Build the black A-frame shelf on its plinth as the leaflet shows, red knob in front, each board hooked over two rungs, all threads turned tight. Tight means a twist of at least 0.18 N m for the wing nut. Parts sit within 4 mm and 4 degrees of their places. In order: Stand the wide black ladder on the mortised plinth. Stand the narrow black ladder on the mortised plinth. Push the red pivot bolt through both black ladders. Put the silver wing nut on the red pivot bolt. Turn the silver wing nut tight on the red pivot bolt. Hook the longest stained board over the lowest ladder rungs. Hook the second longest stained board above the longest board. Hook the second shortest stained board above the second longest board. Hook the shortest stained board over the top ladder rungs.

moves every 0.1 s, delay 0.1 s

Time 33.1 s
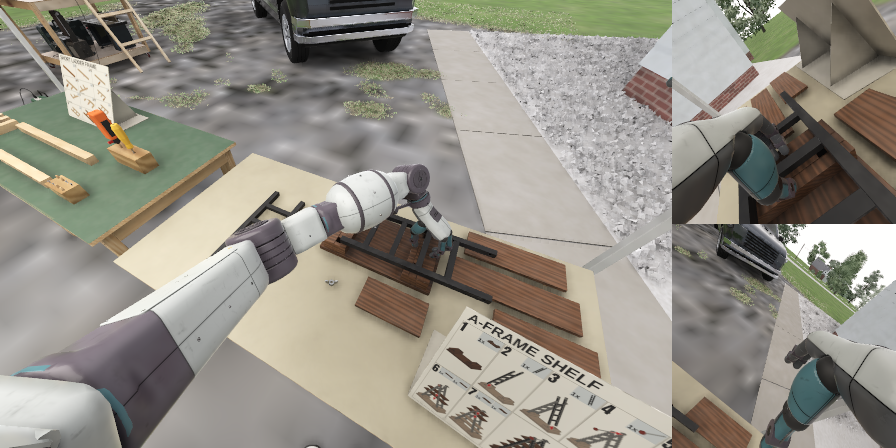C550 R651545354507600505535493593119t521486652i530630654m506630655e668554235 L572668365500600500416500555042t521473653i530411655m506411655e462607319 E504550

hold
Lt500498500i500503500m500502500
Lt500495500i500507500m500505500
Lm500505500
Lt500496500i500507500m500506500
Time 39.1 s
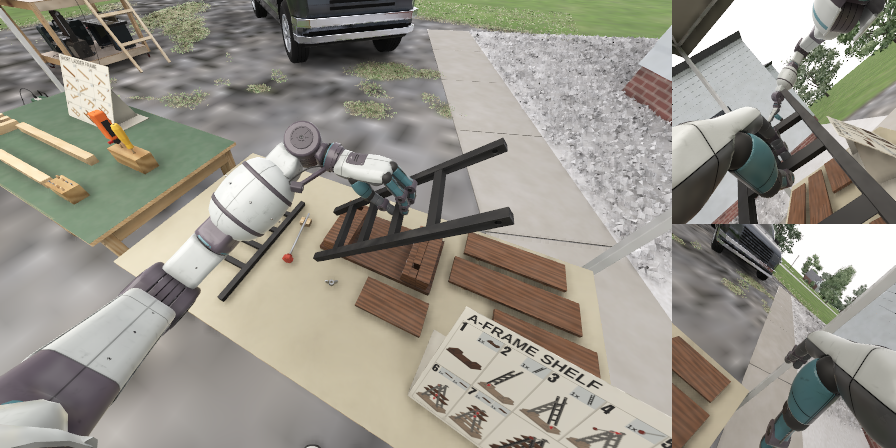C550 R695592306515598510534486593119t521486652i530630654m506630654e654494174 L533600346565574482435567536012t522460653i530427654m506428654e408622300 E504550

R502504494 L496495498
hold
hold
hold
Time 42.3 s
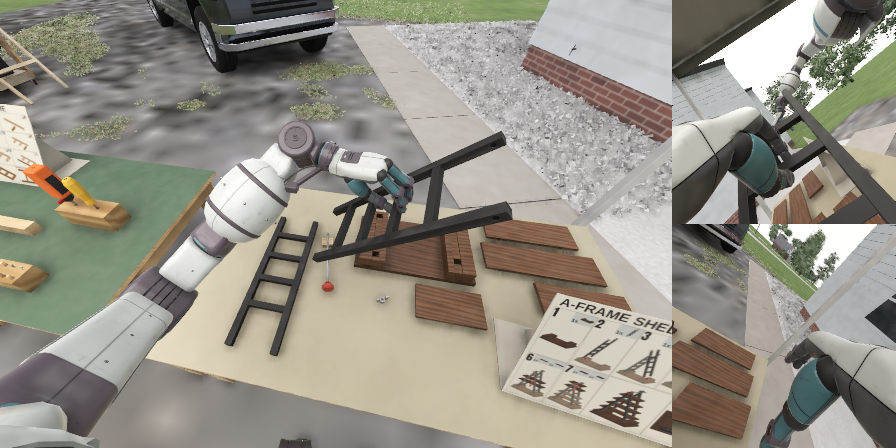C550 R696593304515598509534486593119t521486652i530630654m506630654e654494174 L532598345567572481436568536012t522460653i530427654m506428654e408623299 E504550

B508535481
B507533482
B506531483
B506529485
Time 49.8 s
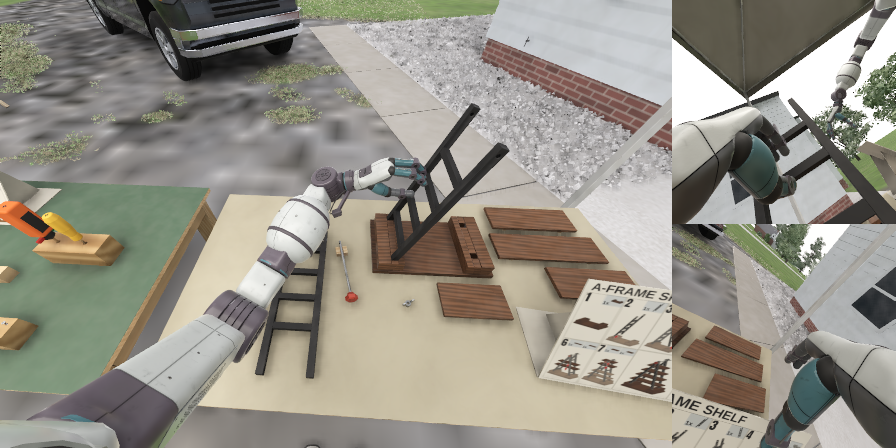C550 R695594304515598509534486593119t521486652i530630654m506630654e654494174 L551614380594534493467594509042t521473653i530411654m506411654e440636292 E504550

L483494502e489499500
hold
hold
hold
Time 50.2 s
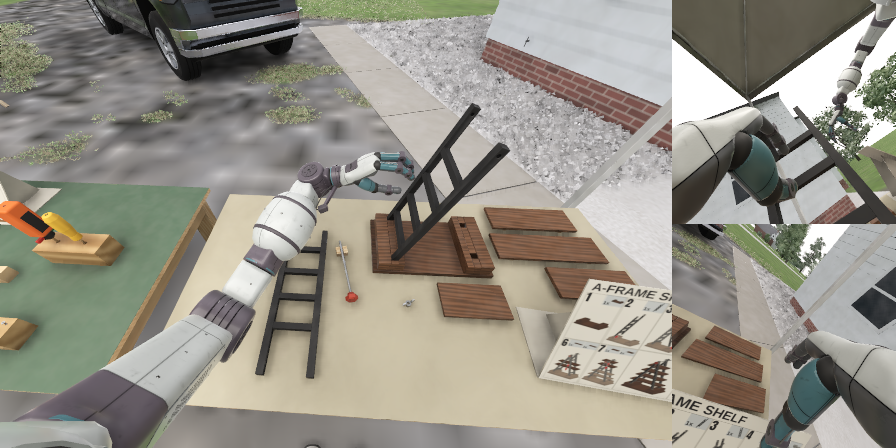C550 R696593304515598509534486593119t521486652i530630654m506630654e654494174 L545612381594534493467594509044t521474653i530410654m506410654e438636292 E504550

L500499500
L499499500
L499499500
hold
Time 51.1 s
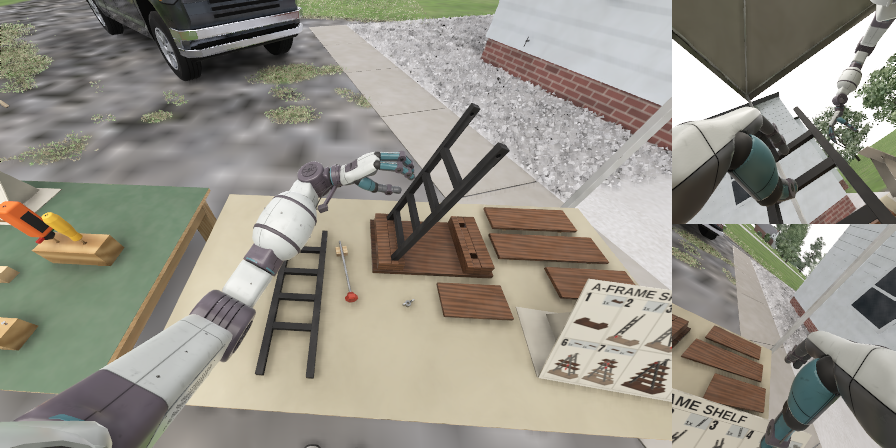C550 R695594304515598509534486593119t521486652i530630654m506630654e654494174 L544611380594534493467594509044t521474653i530410654m506410654e437636292 E504550

R472516506500500502500t500506501i500493501m500493500 L484498493502497505500
R461523509501500503500t500509501i500491501m500490500 L480498492502496507500
R457524510501500504500t500510500i500491500m500490500 L480497491502497507500
R454527511501500504500t500510500i500491500m500490500 L479496491503497508500
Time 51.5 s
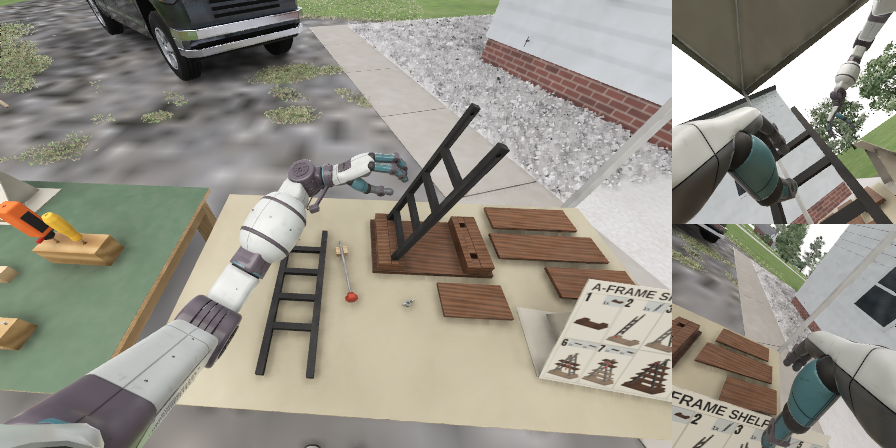C550 R681602308511599510534487593102t522496653i530619655m506620654e658502174 L537611377590543499458590510044t521474653i530410654m506410654e427637289 E504550

R454528511500500504500t500511500i500490500m500490500 L479497490503496508500
R453528510500500505500t500511500i500490500m500489500e511528509 L478497490502496508500e464495493
R453528509500500505500t500511500i500490500m500489500e511528511 L477497490502496509500
R453528509500500505500t500511500i500490500m500489500 L476496490503497509500
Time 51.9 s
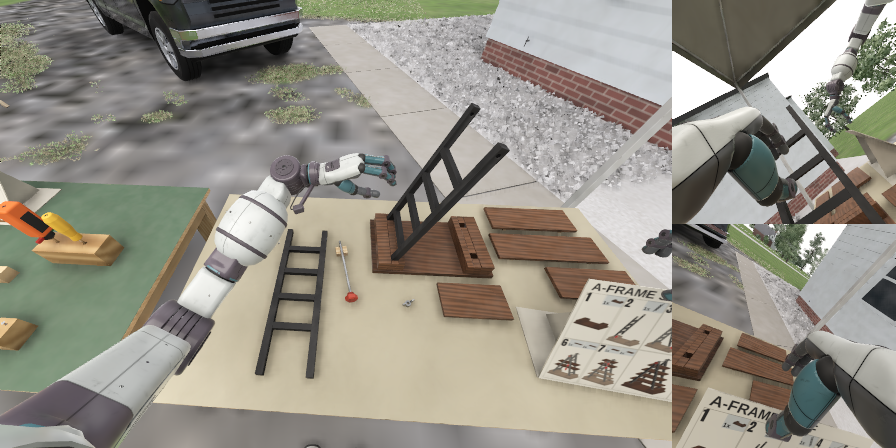C550 R660614312504599511536489593075t522510653i530606655m506606654e662513177 L527610374584554506446583510044t521474653i530410654m506410654e412635286 E504550

R454529509500500505500t500511500i500489500m500490500 L477497489503497508500
R455529509500500505500t500510500i500489500m500489500 L478497490502496508500
R454529508500501505500t500509500i500494500m500495500 L478497490502496509500
R453528508500501504500t500502500i500495500m500495500 L477497490503497509500
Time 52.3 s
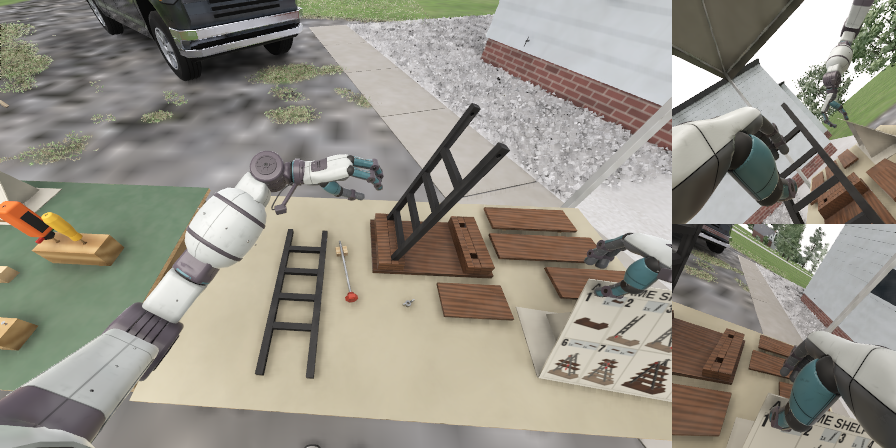C550 R640626315497599511537491592051t521522653i530593655m506593654e667523186 L517609369576564513435575510044t521474653i530410654m506410654e398631283 E504550

R453528508500500504500t500499500m500499500 L477497490503497509500
R453527508499500505500t500504499i500493499m500496499 L478497491503496508500
R453527507499500505500t500507499i500493499m500496499 L479497491502496508500
R453527507500500504500t500502500i501500500m500498500 L480498490502497508500
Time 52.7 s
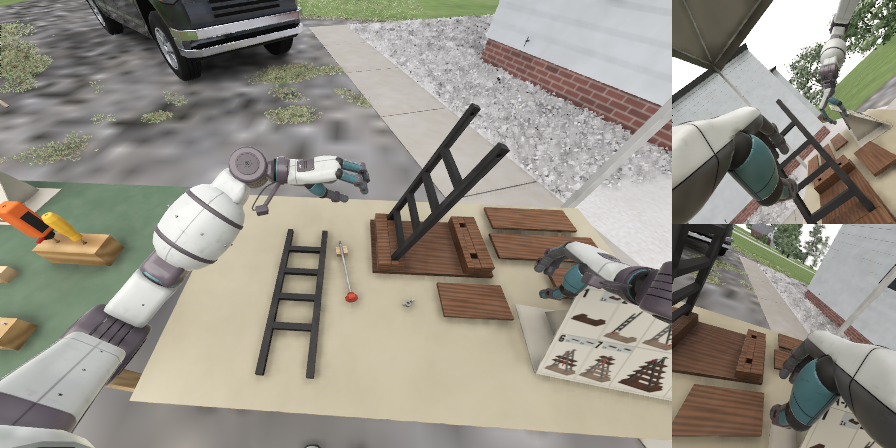C550 R619638319490599510538494592041t522526653i530586654m506589654e670534200 L507608366566572520425566509044t521474653i530410654m506410654e386626280 E504550

R452527506500500504500t500501500i500501500 L481497491502497508500
R452527506499500504500t500499501i500503501 L483498492502497507500
R452526506499500504500 L486498494502498505500
R451525506499500504500i500501500 L488499494502498505500
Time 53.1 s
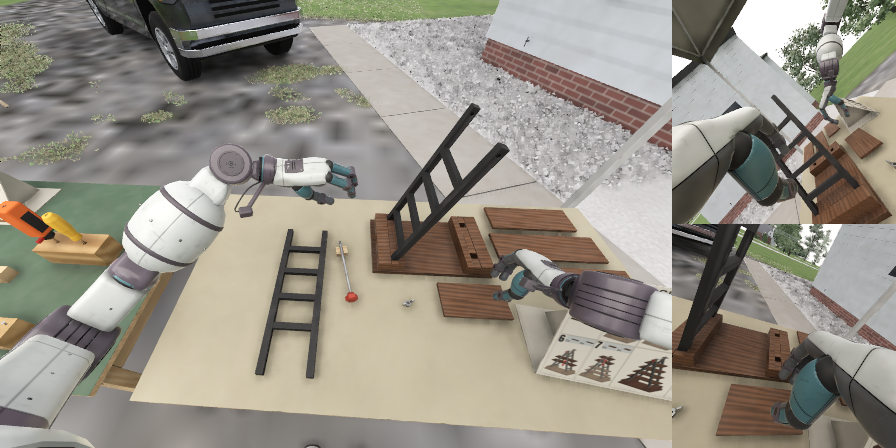C550 R599650321484598509538497592042t521526653i530589655m506589654e671547216 L499607363557578525419557507044t521474653i530410654m506410654e377620277 E504550

R451524505499500503500 L489499495501498505500
R450523505499500503500e492534542 L493499497
R450522505499499503500e488534543
R449520505499499502500e486535542
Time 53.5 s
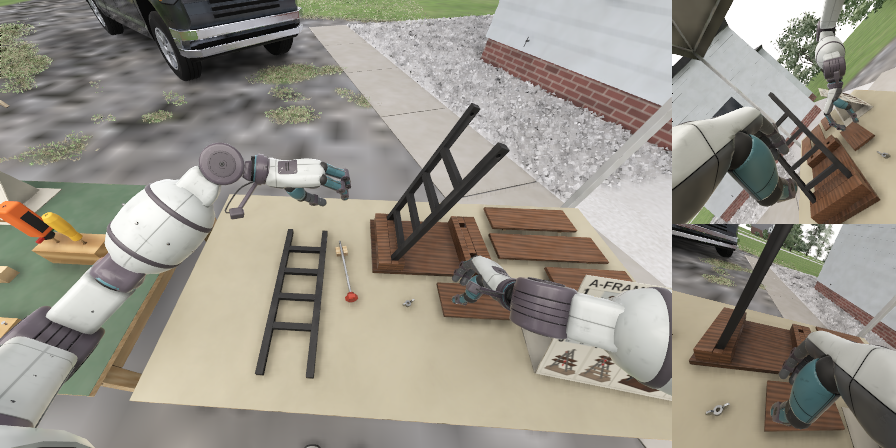C550 R577659324479598508538501592042t521526654i530589655m506589654e667562234 L496607361553580527416554506044t521474653i530410654m506410654e373618276 E504550

R448520503499499502500
R448517503499498501500
R447515503498498500500
R445511503498497499500e472535544
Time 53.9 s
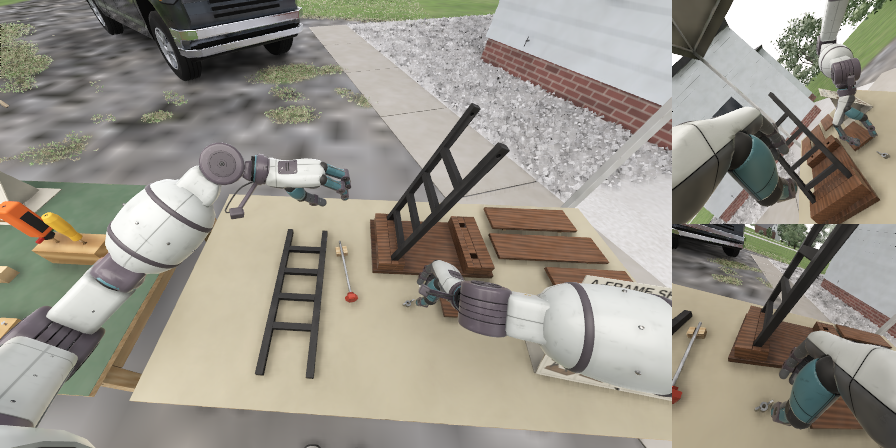C550 R554667325478597505536503593042t521526654i530589655m506589654e658579251 L496607361553580527416554506044t521474653i530410654m506410654e373618276 E504550

R444506502498496498500e468531546
R445497502497494495500e465527547
R445490501497492493500e461524549
R446481502498490491500e458516552
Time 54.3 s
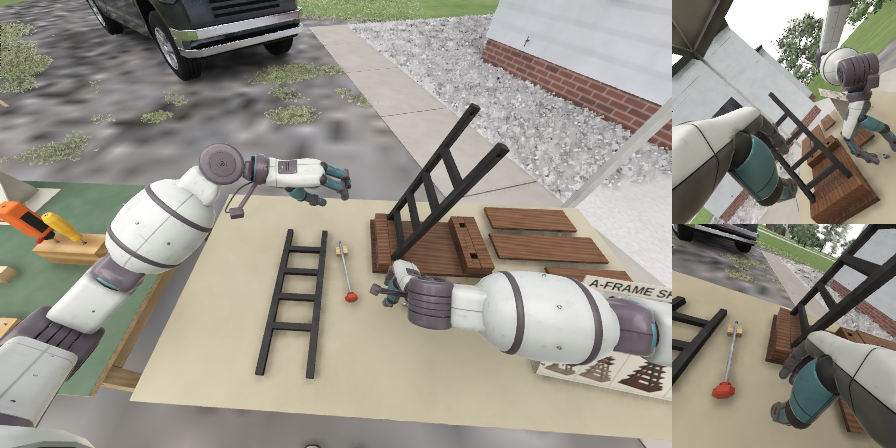C550 R531666325483599500529505596042t521526654i530589655m506589654e643591271 L496607361553580527416554506044t521474653i530410654m506410654e373618276 E504550

R448476502498488490500e455510553
R448476504499487490500e452506551
R447483504500487492500e450507547
R445490506501489494500e448507541
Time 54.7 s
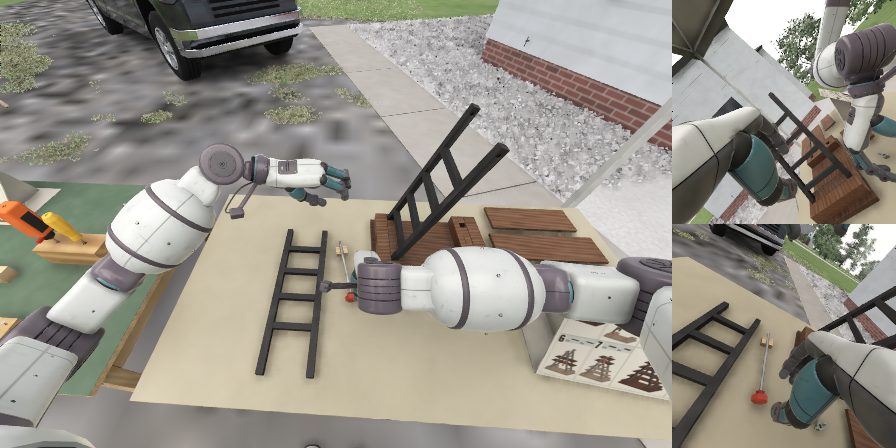C550 R509657326497600497511503599042t521526654i530589655m506589654e624595293 L496607361553580527416554506044t521474653i530410654m506410654e373618276 E504550

R444497505502491496500e448509535
R444502505502492498500e449511528
R446506504501493500500e451513522
R450507504501495501500e456512517
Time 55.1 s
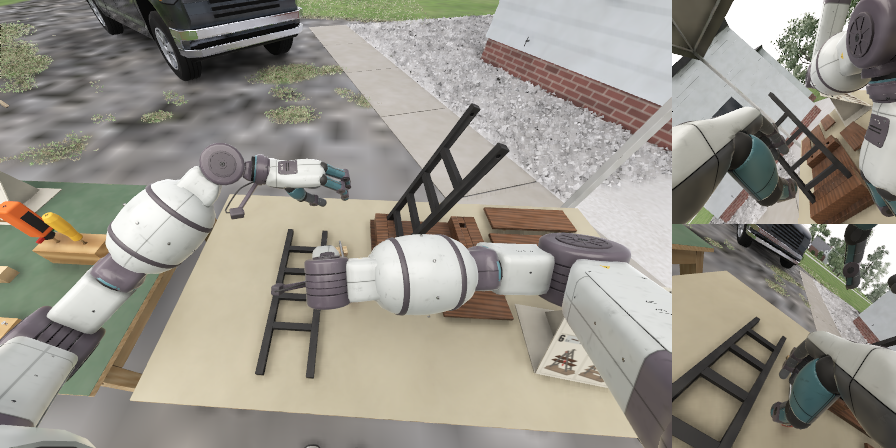C550 R485658328501600499499501600042t521526654i530589655m506589654e601599306 L496607361553580527416554506044t521474653i530410654m506410654e373618276 E504550

R456508503501496501500e461510512
R465508502e469508508
R473506502501499502500e477506505
R485504501501499502500
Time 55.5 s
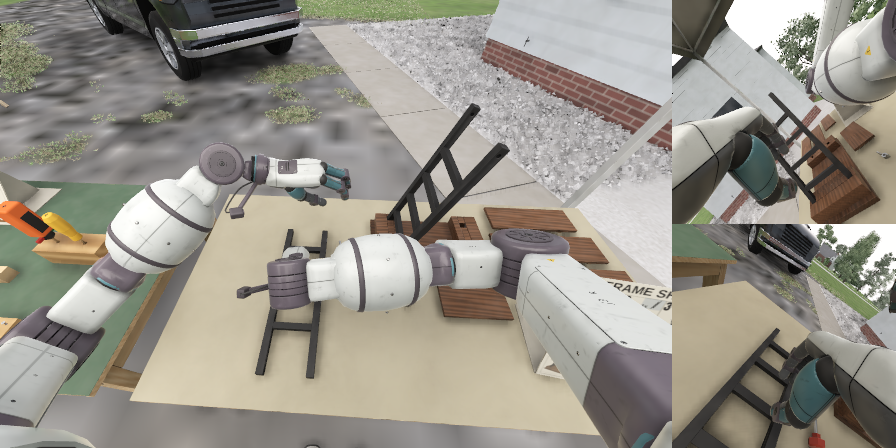C550 R469661330500600500496500600042t521526654i530589655m506589654e587603310 L496607361553580527416554506044t521474653i530410654m506410654e373618276 E504550

hold
hold
hold
hold
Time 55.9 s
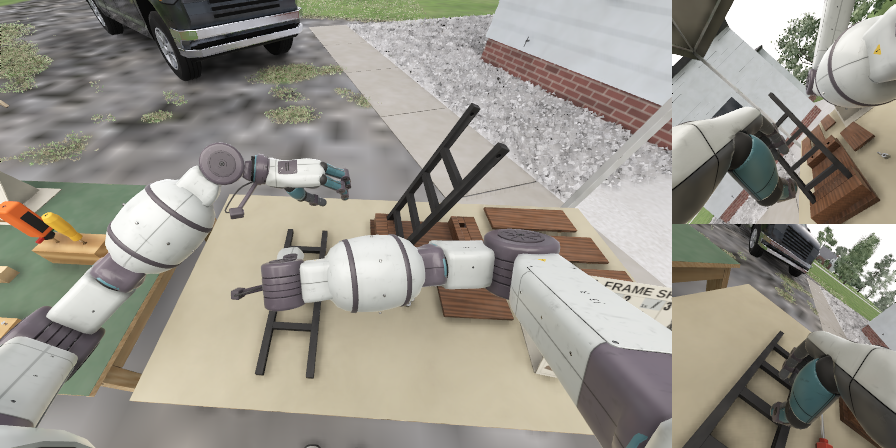C550 R468661330499600500495500600042t521526654i530589655m506589654e586603310 L496607361553580527416554506044t521474653i530410654m506410654e373618276 E504550

hold
hold
L500501500
hold
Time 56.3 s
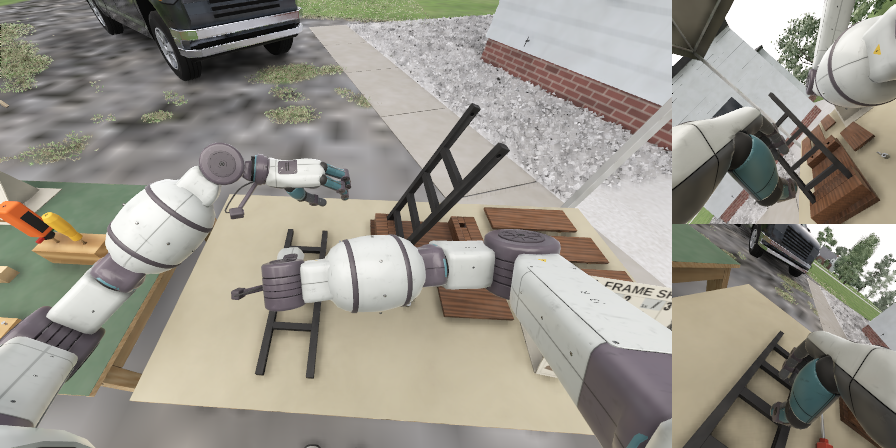C550 R468661330499600500495499600042t521526654i530589655m506589654e586603310 L496607361553580527416554506044t521474653i530410654m506410654e373618276 E504550

hold
hold
R499514500
R499528499
R499536498e499514491
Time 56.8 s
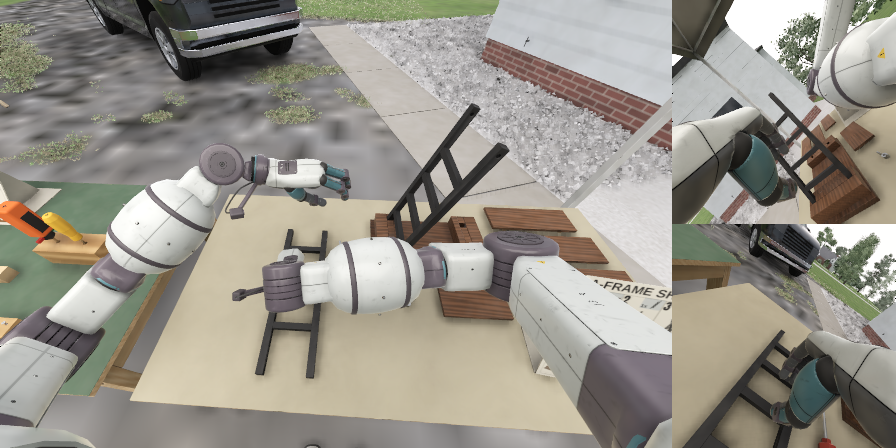C550 R468667330500600500495500600042t521526654i530589655m506589654e586606308 L496608361553580527416554506044t521474653i530410654m506410654e373618276 E504550

R499534498500500501500e499512492
R499531499e499511492 L500500500
R499526499e499510493
R500518500e499506495
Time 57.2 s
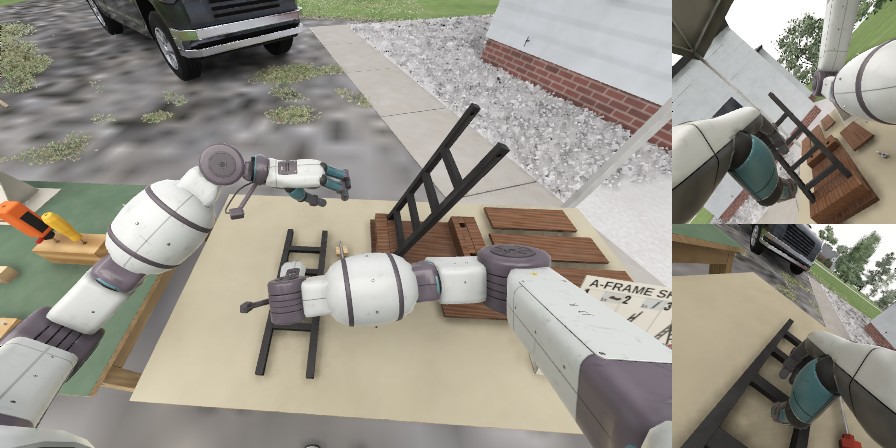C550 R467680329499600500495500600042t521526654i530589655m506589654e585611305 L496607361553580527416554506044t521474653i530410654m506410654e373618276 E504550

R500514500
R500507500
hold
hold
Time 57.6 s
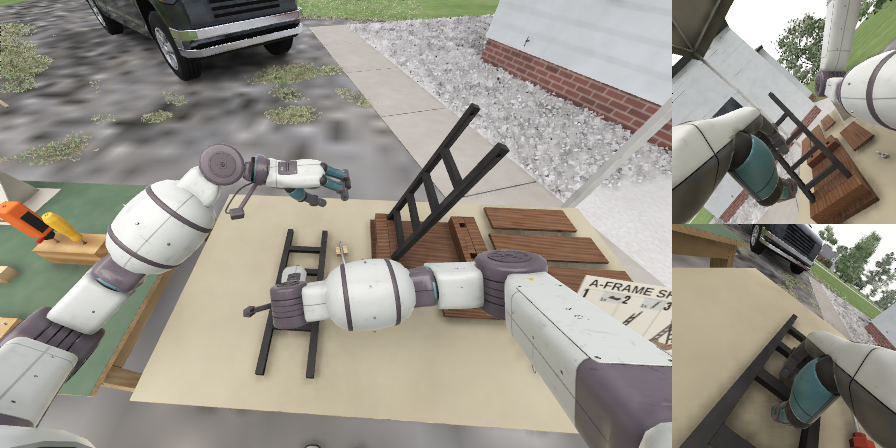C550 R467684329499600500495500600042t521526654i530589655m506589654e585612304 L496608361553580527416554506044t521474653i530410654m506410654e373618276 E504550

R500500500
Rt500503500i500498500m500499500
Rt500506500i500495500m500496500
Rt500506500i500495500m500496500
Rt500505500i500495500m500496500
Rt500505500i500495500m500496500
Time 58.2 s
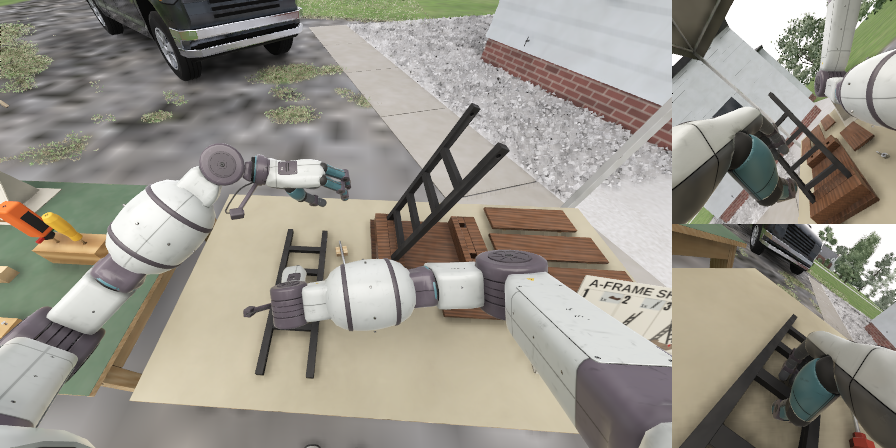C550 R467684329499600500495500600032t522532654i530584655m506586654e585612304 L496608361553580527416554506044t521474653i530410654m506410654e373618276 E504550

Rt500505500i500495500m500496500
Rt500505500i500495500m500496500
Rt500505500i500495500m500496500
Rt500505500i500495500m500496500
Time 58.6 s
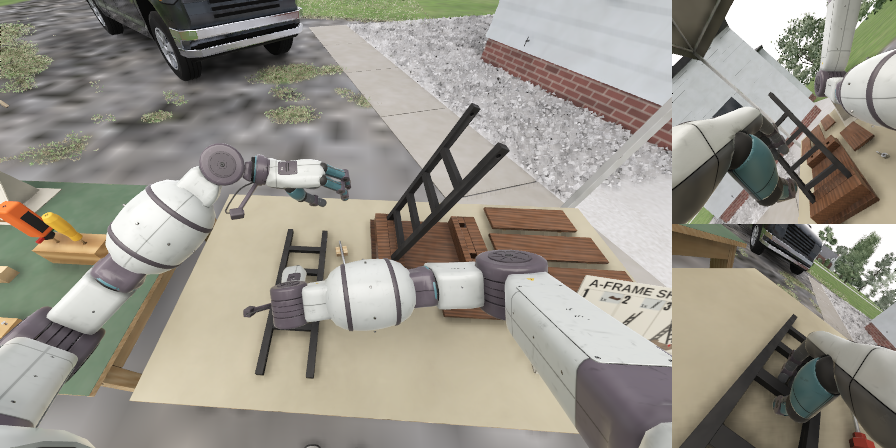C550 R467684329499600500495500600021t522538654i530578655m506581654e585612304 L496608361553580527416554506044t521474653i530410654m506410654e373618276 E504550

Rt500505500i500495500m500496500
Rt500500499i500500499m500496500
Ri500500499m500496500
Rm500495500
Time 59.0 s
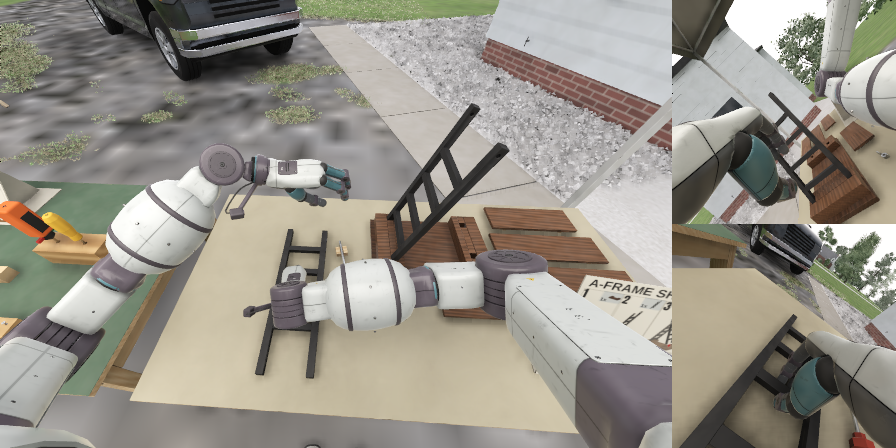C550 R467684329499600500495500600016t522539654i530576655m506575654e585612304 L496608361553580527416554506044t521474653i530410654m506410654e373618276 E504550

Rm500495500
Rt500504499i500498499m500500499
Rt501514496i500492498m500497498
Rt502523493i500487496m500494497
Rt502525492i499485495m500492497
hold
Ri499485495
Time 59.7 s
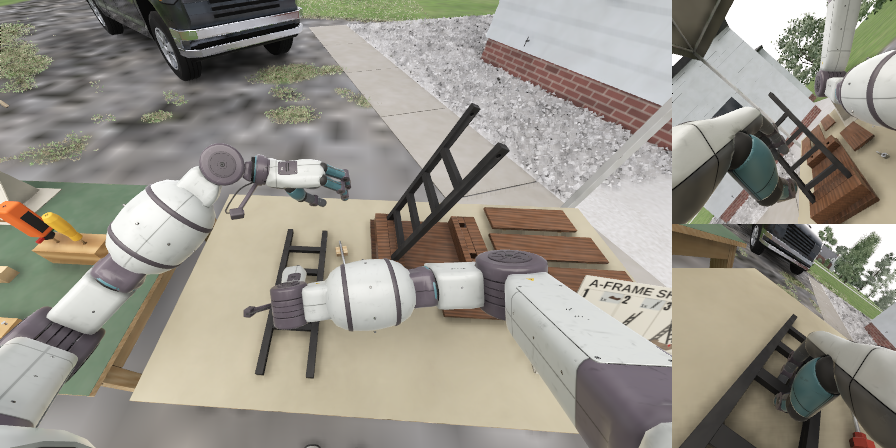C550 R467684329499600500495500600012t522541653i529575654m506573654e585612304 L496608361553580527416554506044t521474653i530410654m506410654e373618276 E504550

hold
hold
Rt504523492m501492496
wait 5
R500500500
hold
hold
R500492500
R500484500
R500476500e501490507
R500472499e501489509
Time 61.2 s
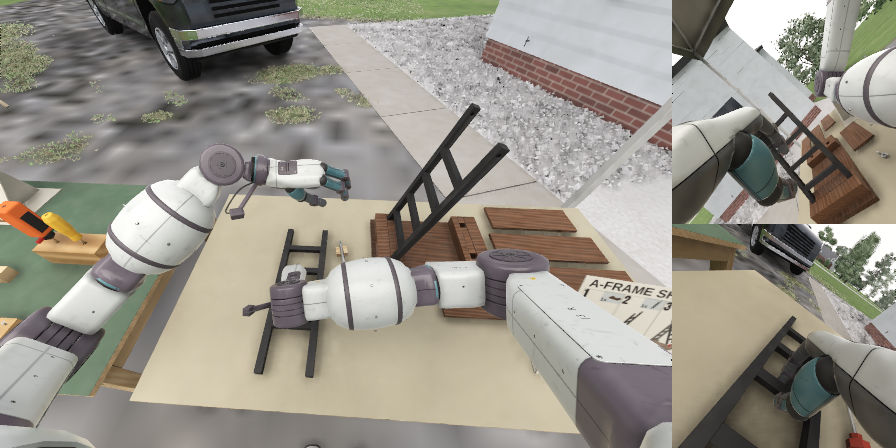C550 R467680329499600500495500600012t522542653i529575654m506573654e586610305 L496608361553580527416554506044t521474653i530410654m506410654e373618276 E504550

R499472500e501490508
R499477500e500492506
R499486500
R500495500
